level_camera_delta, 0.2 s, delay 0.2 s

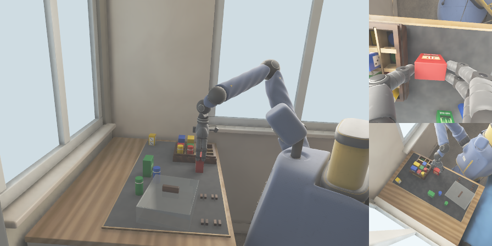R 112 567 1266, -1 100 0, -4 0 -100, 68, tips 0 -46 177, 15 44 178, -15 44 178. Base. Camera 672, 1 30 95, 100 -4 0

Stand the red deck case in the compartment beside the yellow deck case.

R500461510500500500482t500515497i500489498m500489498 B500500500
